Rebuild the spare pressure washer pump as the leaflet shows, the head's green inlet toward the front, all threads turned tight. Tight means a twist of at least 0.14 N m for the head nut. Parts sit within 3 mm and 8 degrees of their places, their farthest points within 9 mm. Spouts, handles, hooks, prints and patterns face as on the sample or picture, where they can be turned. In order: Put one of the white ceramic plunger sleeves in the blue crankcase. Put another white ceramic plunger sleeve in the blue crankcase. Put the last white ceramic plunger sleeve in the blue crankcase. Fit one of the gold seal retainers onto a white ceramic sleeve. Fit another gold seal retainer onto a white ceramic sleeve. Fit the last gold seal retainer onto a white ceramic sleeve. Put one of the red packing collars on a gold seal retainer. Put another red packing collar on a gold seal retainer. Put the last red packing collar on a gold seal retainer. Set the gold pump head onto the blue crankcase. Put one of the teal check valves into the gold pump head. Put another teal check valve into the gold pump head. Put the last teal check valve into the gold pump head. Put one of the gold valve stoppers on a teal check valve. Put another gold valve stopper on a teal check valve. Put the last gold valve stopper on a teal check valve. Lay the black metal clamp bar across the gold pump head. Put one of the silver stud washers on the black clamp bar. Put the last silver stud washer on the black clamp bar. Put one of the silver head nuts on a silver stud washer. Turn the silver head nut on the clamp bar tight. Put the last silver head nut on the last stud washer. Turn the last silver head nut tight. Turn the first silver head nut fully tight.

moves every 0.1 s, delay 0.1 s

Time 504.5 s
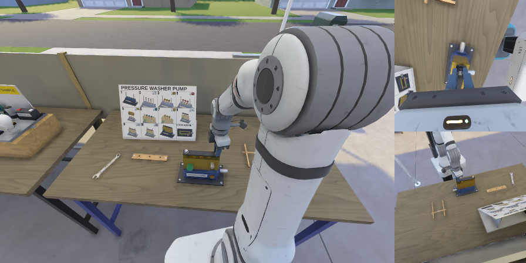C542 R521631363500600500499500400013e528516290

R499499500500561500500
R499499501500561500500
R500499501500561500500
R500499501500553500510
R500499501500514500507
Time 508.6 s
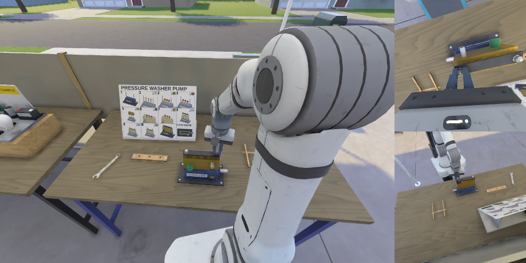C542 R521630363500600500409500543012e528516290

R500500500501560500500
R500500500501561500500
R500500500500561500500
R500500500500561500500
R500500500500560499500
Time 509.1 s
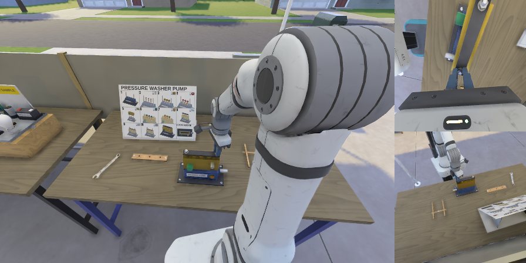C542 R521630363500600500491500600012e528516290

R500500500500560499500
R500500500500561499500
R500500500500561500500
R500500500500561499500
R500500501500561499500
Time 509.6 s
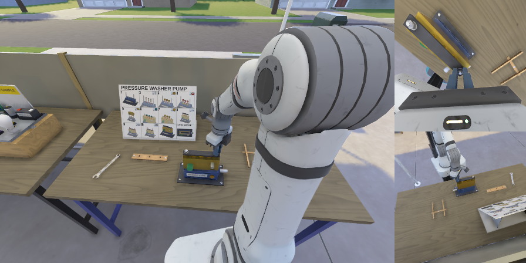C542 R521630363500600500581500558012e528516290

R500500501500561499500
R500500501500561499500
R500500501500561499500
R500500501500561499500
R500500501500560499500
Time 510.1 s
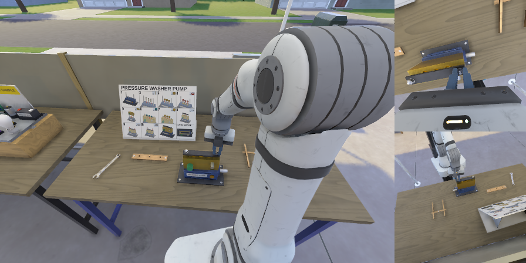C542 R521631363500600500591501458012e528516290

R500500500499560500500
R500500500500561500500
R500500500500561500500
R500500500499561500500
R500500500500561500500
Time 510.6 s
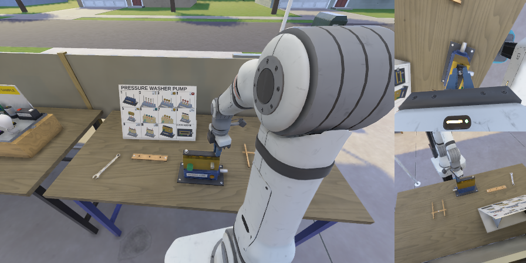C542 R521631363500600500521500402012e528516290

R500500500500561500500
R500499500500561500500
R500499500500561500500
R500499500500561500500
R500499500500553500510
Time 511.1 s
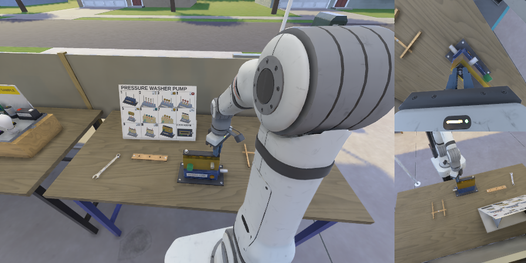C542 R521631363500600500419500441012e528516290

R500499500500514500508
R500499500500471500500
R500500500500445500500
R500500500500440500500
R500500500500439500500
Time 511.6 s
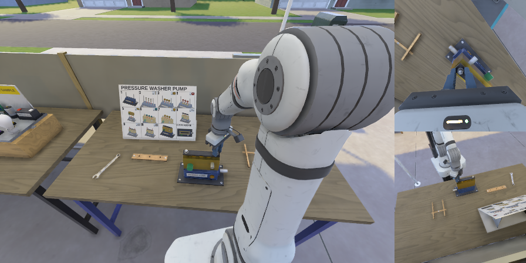C542 R521630363500600500438500422020e528516290

R500500500500439500500
R500500500500439500500
R500500500500439500500
R500500500500439500500
R500500500500439500500
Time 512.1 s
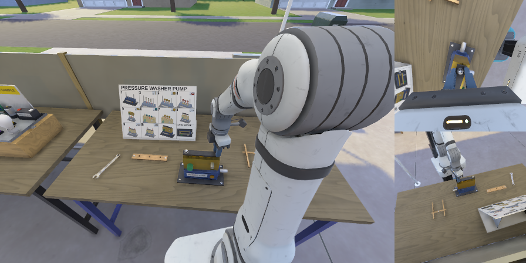C542 R521630363500600500546500411020e528516290

R500500500499439500500
R500500500499439500500
R500500500500439500500
R500500500500439500500
R500500500500439500500
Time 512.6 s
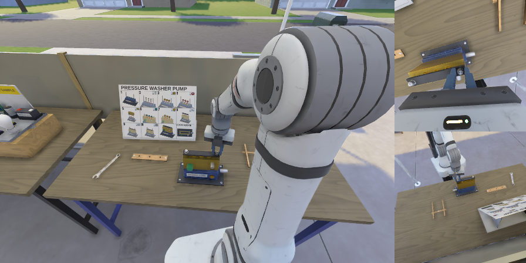C542 R521630363500600500600500495020e528516290

R500500500500439500500
R500500500500440500500
R500500499500440500500
R500500500500439500500
R500500500500439500500
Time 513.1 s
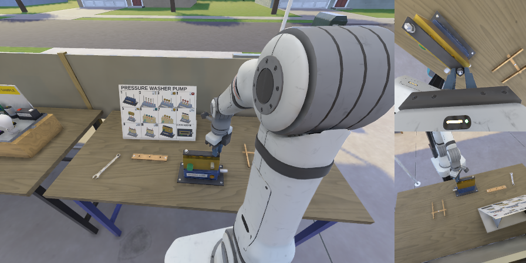C542 R521631363500600500554500584020e528516290

R500500500500439500500
R500500500500439500500
R500500500500439500500
R500500500500439500500
R500500500500439500500
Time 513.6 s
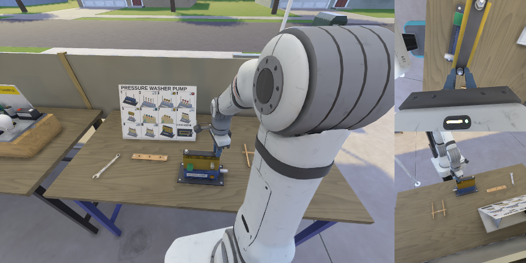C542 R521631363500600500455500589020e528516290

R500500500500439500480
R500500500500439500500
R500500500500443500500
R500500500500463500500
R500500500500484500500
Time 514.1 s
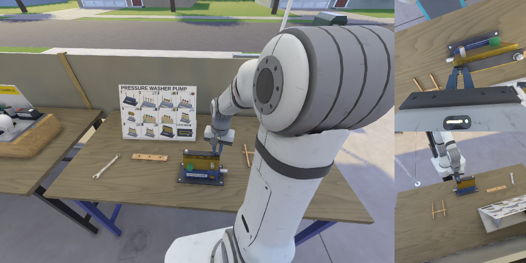C542 R521631363500600500401500516012e528516290

hold
hold
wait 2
R500500500500524500500
R500500500500547500500
R500500500500560500500
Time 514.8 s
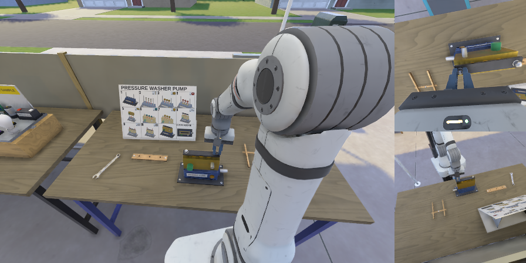C542 R521631363500600500405500533012e528516290

R500500500500560500500
R500500500500561500500
R500500500500561500500
R500500500500561500500
R500500500500561500500
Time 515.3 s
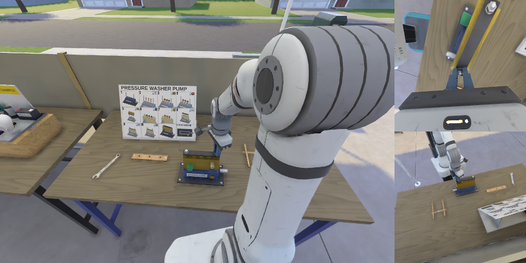C542 R521631363500600500480500598012e528516290

R500499500500561500500
R500499500500561500500
R500499501500561500500
R500499501500560500500
R500499501500560500500
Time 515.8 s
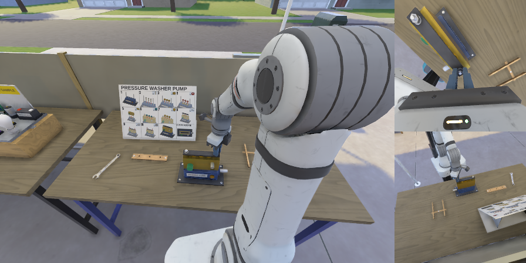C542 R521631363500600500575500566012e528516290

R500499501500561500500
R500499501500561500500
R500499501500561500500
R500499501500561499500
R500499501500561499500
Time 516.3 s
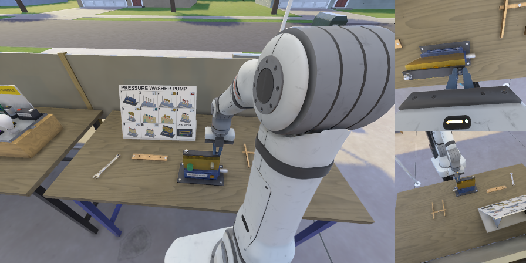C542 R521631363500600500595500469012e528516290

R500499500500561500500
R500499500500561500500
R500499500500561499500
R500499500500561499500
R500499500500561500500
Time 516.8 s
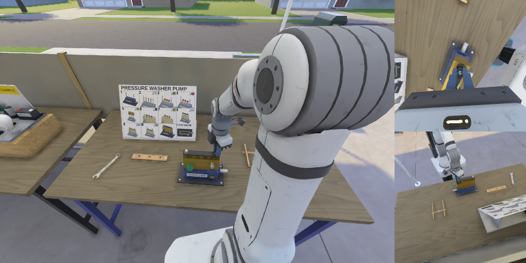C542 R521631363500600500521500402012e528516290

R500499500500561500500
R500499500500562500500
R500500500500486500500
hold
hold
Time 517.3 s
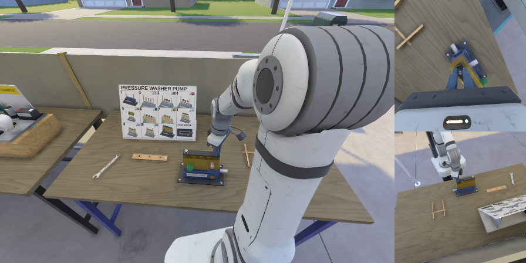C542 R521631363500600500465500406012e528516290

hold
hold
R500500500500503500500
R500500500500507500500
hold
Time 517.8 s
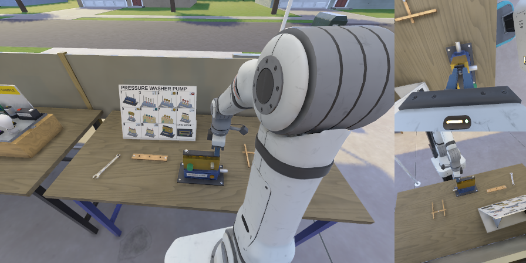C542 R521631363500600500480500402012e528516290

R500500500500504500500
hold
hold
R500500500500501500510
R500500500500500500500
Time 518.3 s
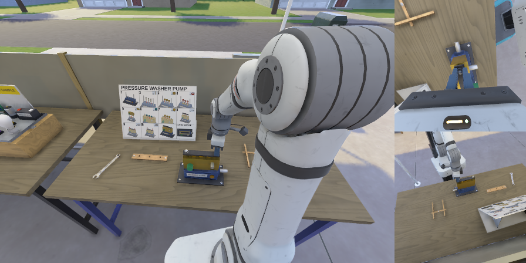C542 R521631363500600500476500403012e528516290

hold
hold
hold
R500490500500499500500
R499481500500496500500
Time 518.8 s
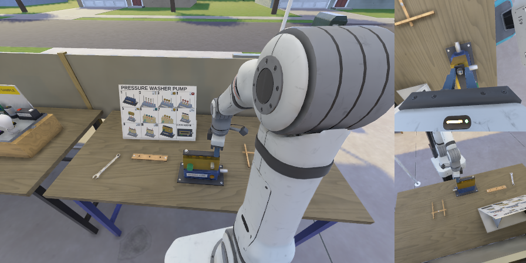C542 R521630363500600500477500403022e528516289

R496476500500487500500
R493480500500475500500
R489483501500463500500
R487486501500455500500
R486489502500451500500
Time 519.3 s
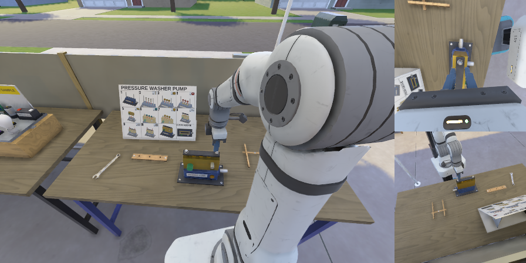C542 R517620363500600500523500403022e528515284

R487492501499450500500
R486494501499450501500
R486495501500450501500
R486496501500450500500
R487497501500450500500
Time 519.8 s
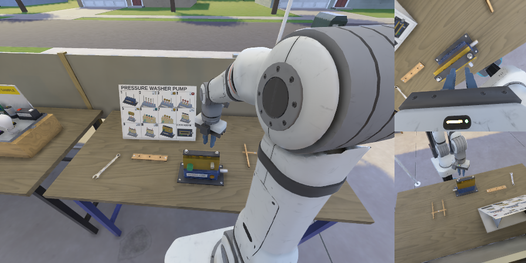C542 R510617364500600500589500454022e527515284

R486498502500450500500
R486498502500450500500
R486499501500450500500
R486500501500450500500
R486501501500450500500
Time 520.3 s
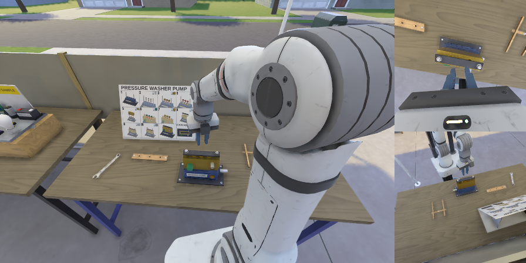C542 R503616364500600500593500538022e526515286

R486501501500450500500
R487502501500450500500
R487503501500450500500
R486504501500450500500
R486505501500450500500
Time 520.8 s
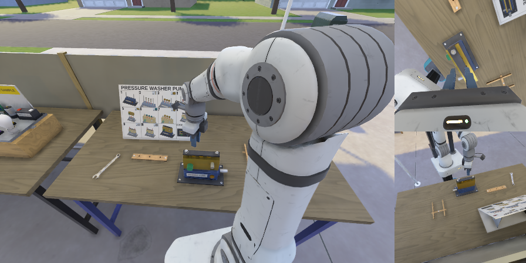C542 R496617365501600500532499595022e524516288

R486506501499450500500
R487507501499451500500
R486510501500451500500
R487513501500453501500
R489517500500461501500
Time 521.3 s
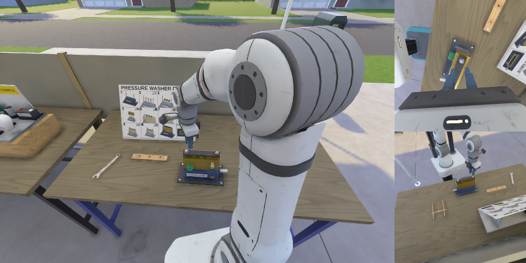C542 R490621366501600500457500590022e521516291

R493520501500472500500
R496521500500485500500
R499518500500494500500
R500510500
hold
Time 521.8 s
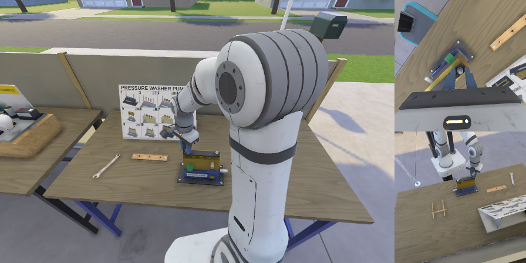C542 R487630366500600500429500570022e518518297

R500500500
hold
hold
R500500499500501500478
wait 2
R500500500500504500500
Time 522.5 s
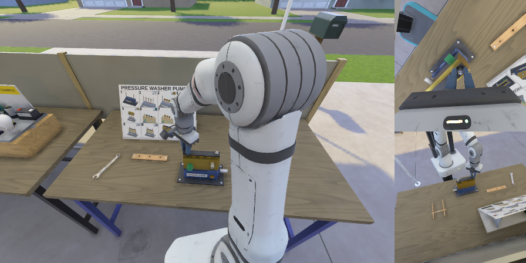C542 R487631366500600500430500571012e518518297

R500500500500523500500
R500500500500543500500
R500500500500555500500
R500500500501558500500
R500500500501559500500
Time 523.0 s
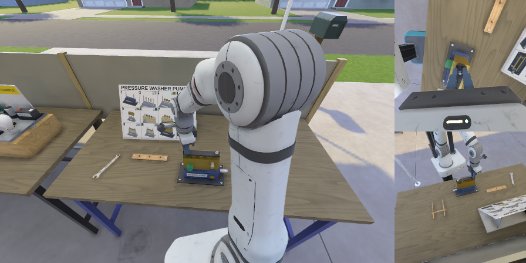C542 R487631366500600500490500599012e518518297

R501500500501560500500
R501499500501560500500
R501499500501559500500
R501499500501559499500
R501499500501557499500
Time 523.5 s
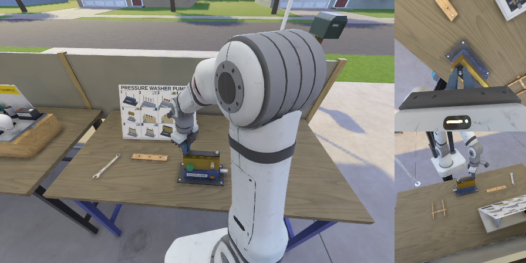C542 R487631366500600500579500561012e518518297

R501499500501545499500
R501499500500531499500
R501499500500522499500
R501499500500520499500
R501499500500519499500
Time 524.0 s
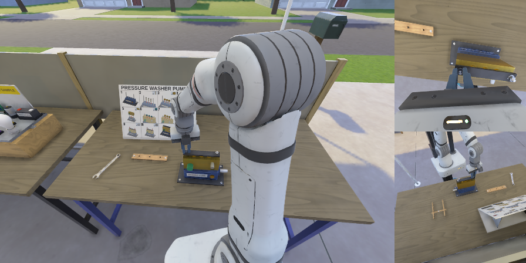C542 R487631366500600500600500509012e518518297

R501499500500522499500
R501499500500535499500
R501499500500547499500
R501499500500542499500
R501499500500530499500
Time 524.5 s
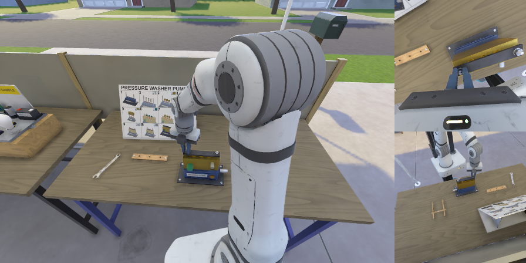C542 R487631366500600500588500453012e518518297

R501499500500522499500
R501499500500521499500
R500500500500498500500
hold
hold
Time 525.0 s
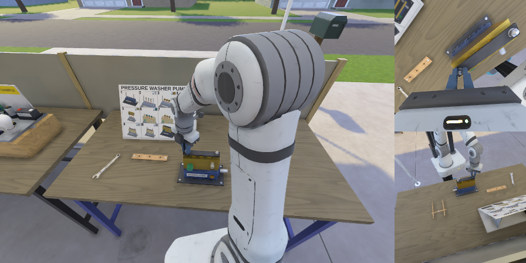C542 R487631366500600500580500441012e518518297

hold
hold
R500500500500504500500
R500500500500507500500
R500500500500506500500
R500500500500503500500
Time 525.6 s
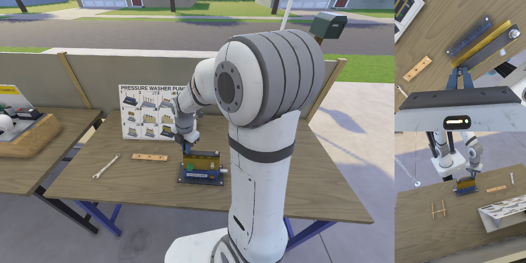C542 R487631366500600500578500437012e518518298

hold
hold
R500500500500504500500
R500500500500508500500
hold
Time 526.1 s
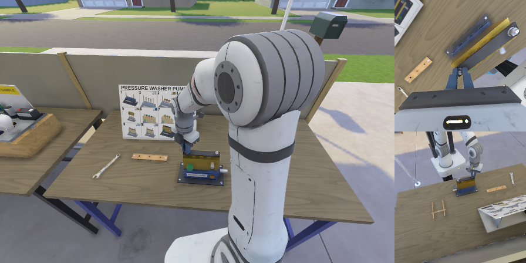C542 R487631366500600500575500434012e518518297

hold
R500500500500504500500
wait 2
R500500500500502500510
R500500500500500500500
hold
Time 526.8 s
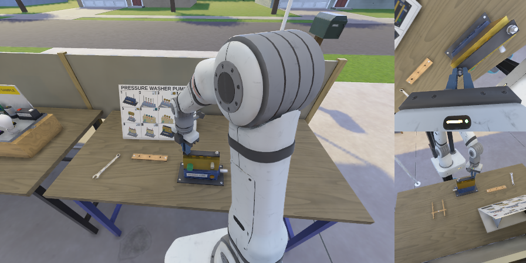C542 R487631366500600500574500433012e518518297

hold
hold
hold
hold
R500490500
R500479500
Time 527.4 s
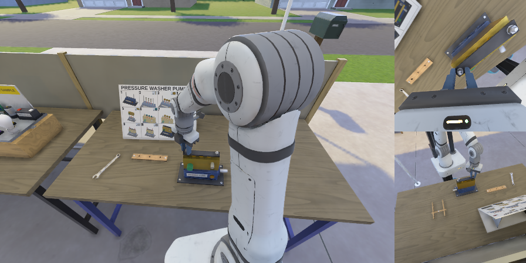C542 R487631366500600500574500433022e518518297

R500465500
R500458500500500500538
R500455500
R500457500
R500465500
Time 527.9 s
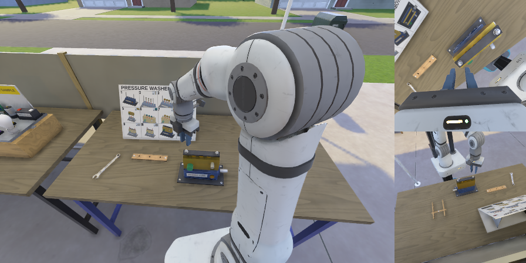C542 R487612366500600500574500433031e522516288

R500474501
R500487500
R500495500
hold
hold
